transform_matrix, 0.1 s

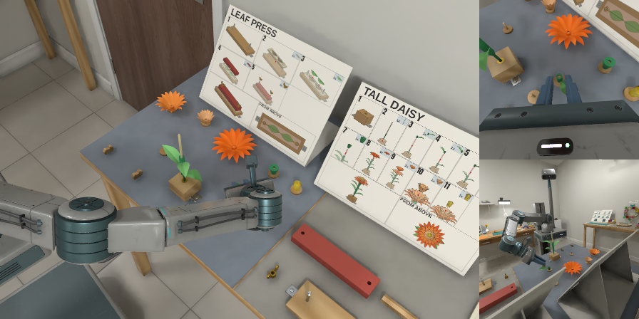R 616 -297 864, 31 70 -65, 91 -40 0, 20. Camera 174 -798 1793, 41 47 -78, 76 -65 0
matrix: 0.262 0.914 0.308 0.616 0.593 -0.405 0.696 -0.297 0.761 0.000 -0.649 0.864; gripper: 0.020

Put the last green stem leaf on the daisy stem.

matrix: 0.263 0.914 0.307 0.622 0.593 -0.405 0.696 -0.282 0.761 -0.001 -0.648 0.847
